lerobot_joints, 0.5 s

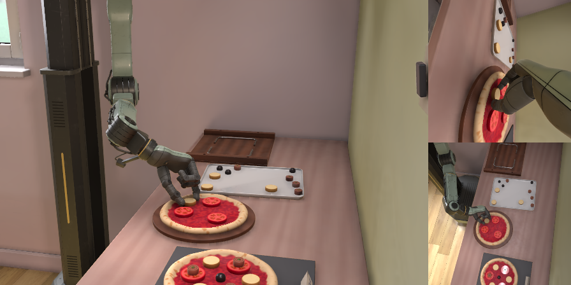R joints 71 15 74 52 -83 -139, 414 -450 839, 49 -41 -77, 64 77 0, 18, tips 19 31 149, 20 84 150, 8 53 85, -14 49 75. Torso joints 737. Camera 703 -1716 1404, -16 94 -30, 99 17 0
{"j1.pos": 71.4, "j2.pos": 15.3, "j3.pos": 74.2, "j4.pos": 51.8, "j5.pos": -82.7, "j6.pos": -139.0, "grip.pos": 16, "thumb_x.pos": 19.0, "thumb_y.pos": 31.2, "thumb_z.pos": 149.1, "index_x.pos": 20.0, "index_y.pos": 83.7, "index_z.pos": 150.2, "middle_x.pos": 8.4, "middle_y.pos": 52.8, "middle_z.pos": 85.0, "ring_x.pos": -13.6, "ring_y.pos": 49.4, "ring_z.pos": 75.4, "t1.pos": 736.5}

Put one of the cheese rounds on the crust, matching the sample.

{"j1.pos": 71.4, "j2.pos": 15.3, "j3.pos": 75.0, "j4.pos": 51.7, "j5.pos": -83.2, "j6.pos": -138.3, "grip.pos": 20, "thumb_x.pos": 20.2, "thumb_y.pos": 27.0, "thumb_z.pos": 149.1, "index_x.pos": 20.1, "index_y.pos": 87.7, "index_z.pos": 150.1, "middle_x.pos": 8.3, "middle_y.pos": 52.9, "middle_z.pos": 85.0, "ring_x.pos": -13.5, "ring_y.pos": 48.9, "ring_z.pos": 75.9, "t1.pos": 736.5}
